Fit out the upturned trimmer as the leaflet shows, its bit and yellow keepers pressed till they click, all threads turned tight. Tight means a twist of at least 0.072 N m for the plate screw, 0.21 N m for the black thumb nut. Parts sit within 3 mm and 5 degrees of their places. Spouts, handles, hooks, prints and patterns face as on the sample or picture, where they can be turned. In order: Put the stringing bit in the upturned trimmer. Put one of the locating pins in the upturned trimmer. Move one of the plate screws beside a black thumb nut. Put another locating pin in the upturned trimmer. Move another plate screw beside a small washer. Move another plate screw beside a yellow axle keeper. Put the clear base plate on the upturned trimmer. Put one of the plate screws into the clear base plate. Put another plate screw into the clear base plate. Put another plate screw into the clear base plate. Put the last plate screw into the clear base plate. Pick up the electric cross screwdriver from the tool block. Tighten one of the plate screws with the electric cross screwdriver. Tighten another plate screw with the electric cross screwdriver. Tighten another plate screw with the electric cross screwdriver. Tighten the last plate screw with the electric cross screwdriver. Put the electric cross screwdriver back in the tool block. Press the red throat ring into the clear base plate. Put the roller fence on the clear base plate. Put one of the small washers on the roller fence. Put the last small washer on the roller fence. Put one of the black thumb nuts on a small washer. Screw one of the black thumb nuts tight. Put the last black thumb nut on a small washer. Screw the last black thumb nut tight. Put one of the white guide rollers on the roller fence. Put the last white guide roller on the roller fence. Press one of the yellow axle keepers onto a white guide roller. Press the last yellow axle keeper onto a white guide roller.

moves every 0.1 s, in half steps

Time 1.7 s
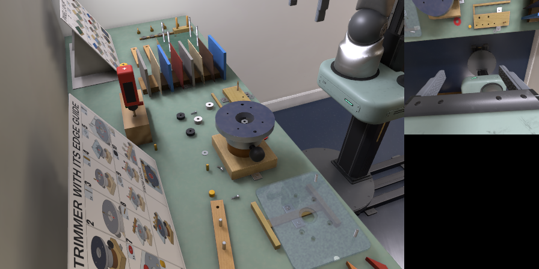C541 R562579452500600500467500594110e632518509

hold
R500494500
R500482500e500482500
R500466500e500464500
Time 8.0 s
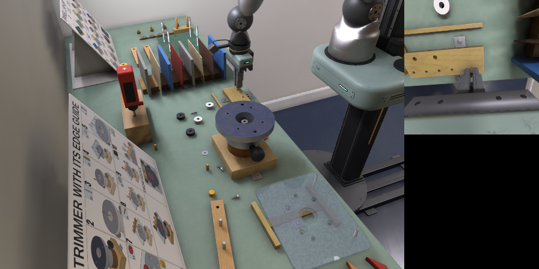C541 R524652484500600500466500594005e571517485

hold
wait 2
R498486499
R498472496
R501460486
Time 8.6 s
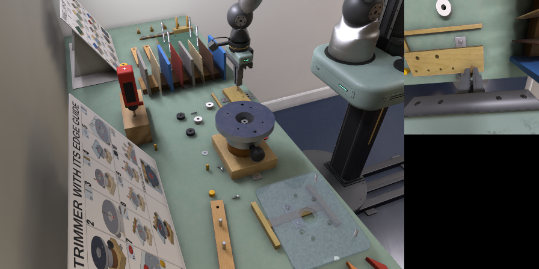C541 R524649484500600500466500594004e574515486

R499450472
R500436454
R499428442
R498428433
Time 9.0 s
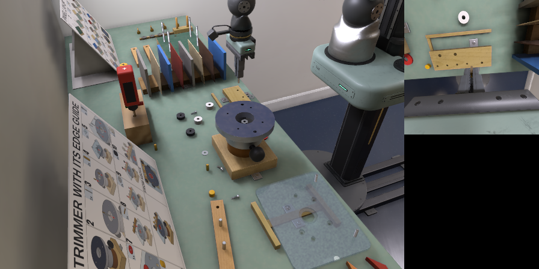C541 R523636474500600500466500594004e584510485

R497434425
R499444416
R498454410
R496462406e510506467
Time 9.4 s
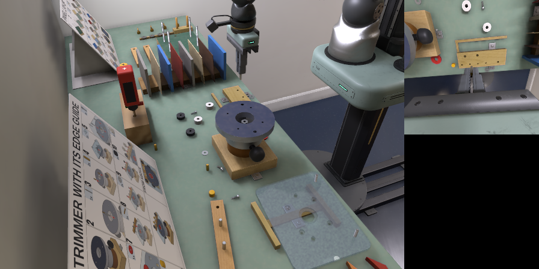C541 R523623456500600500466500594004e590509482

R497470405
R498478400
R495484401
R496490399
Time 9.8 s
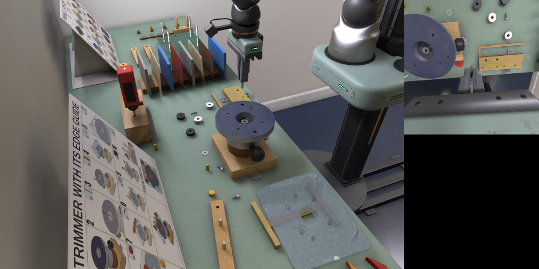C541 R522617434500600500466500594004e589512473

R498496398
R497500402
R496506409
R498518436
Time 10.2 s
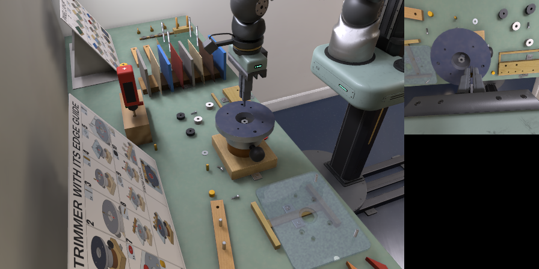C541 R521617412500600500466500594004e585518462

R499528464
R500524487
R500516497
R500508500
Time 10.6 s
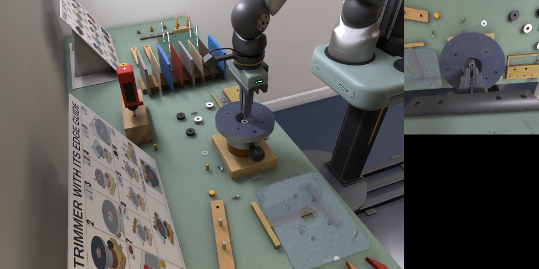C541 R522622407500600500466500594004e584521458

hold
hold
hold
R499502502500500503500
R499506502499500504500
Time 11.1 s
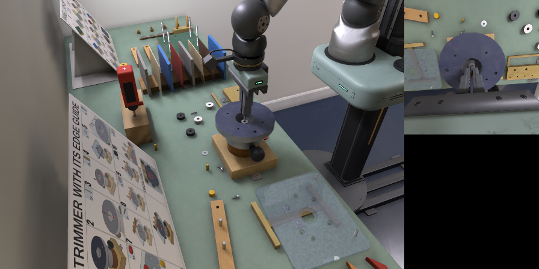C541 R521623407499600500466500594004e584521458

R500520500
R500532500
R500536500
R500534500
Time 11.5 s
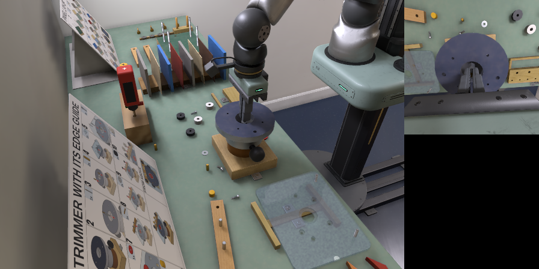C541 R521628407498600499466500594004e583523456

R500524500
R500514500
R500506500
R500498500
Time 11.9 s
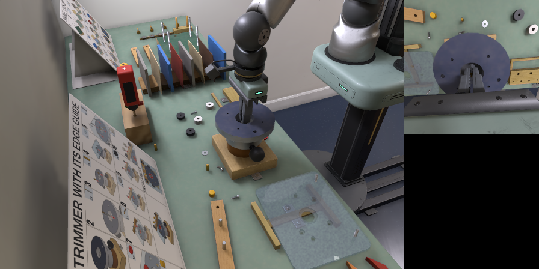C541 R521629407498600499466500594004e582523456

R500496500
hold
hold
R500500500
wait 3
R500500500500500500510
R500500500500500500509
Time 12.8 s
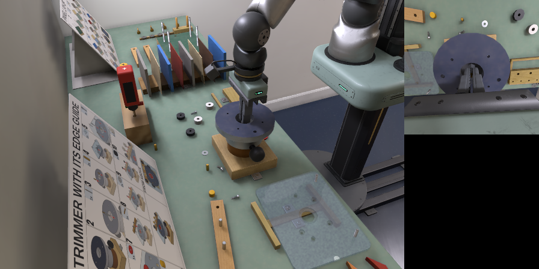C541 R521629407498600499466500594015e582523456

hold
hold
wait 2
R500478500
R497458500
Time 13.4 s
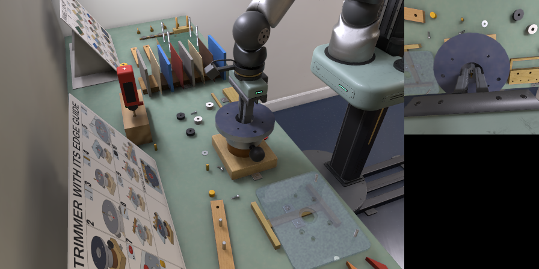C541 R521627407498600499466500594013e583523457

R483452502500496500500
R462460504501492498500
R434476505501484498500
R412492506500478500500
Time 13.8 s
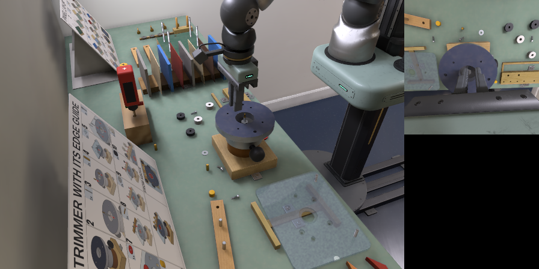C541 R513619408499600500460500592013e579524458

R401502508500476500500
R401506508501474498500
R407510507501476498500
R414516507500478500500
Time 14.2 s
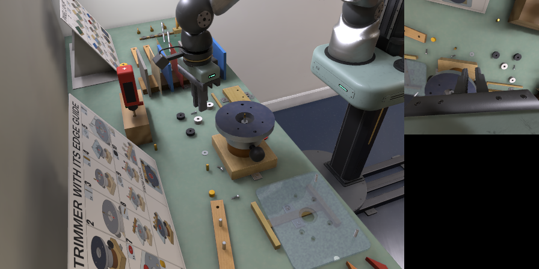C541 R491620410500600500443500582013e564536457

R438522506500484500500
R462528504500492500500
R483522499499496502500
R496514499
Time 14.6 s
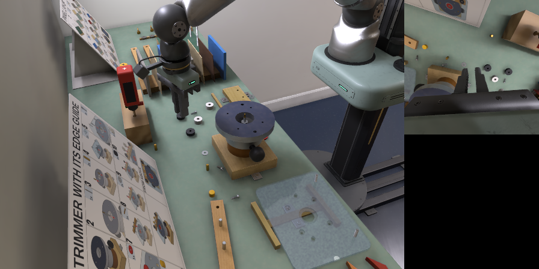C541 R481625411500600500436500577013e556545456

R501508498
hold
R500500500
hold
R501498498500500500503
